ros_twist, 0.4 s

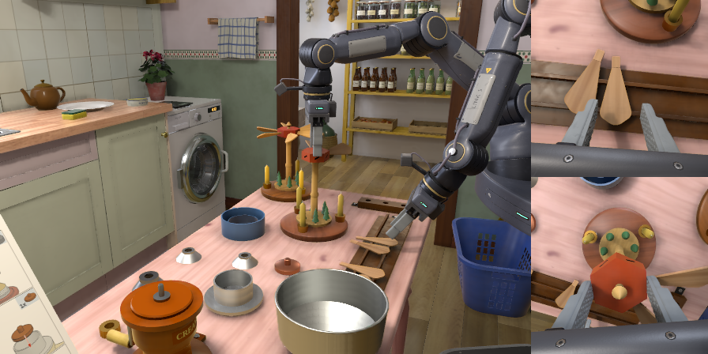R 633 -93 215, -1 -1 -100, -8 -100 1, 59. L 470 43 54, 50 -28 -82, -49 -87 0, 48. Base. Camera 831 951 482, -7 -95 -31, -100 7 -1

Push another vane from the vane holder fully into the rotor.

right_twist: {linear: {x: 0.000, y: -0.001, z: 0.000}, angular: {x: 0.00, y: 0.00, z: 0.00}}
right_gripper: {position: 0.050}
left_twist: {linear: {x: 0.027, y: -0.072, z: -0.033}, angular: {x: 0.00, y: 0.01, z: 0.16}}
left_gripper: {position: 0.048}
cmd_vel: {linear: {x: 0.000, y: 0.000}, angular: {z: 0.000}}
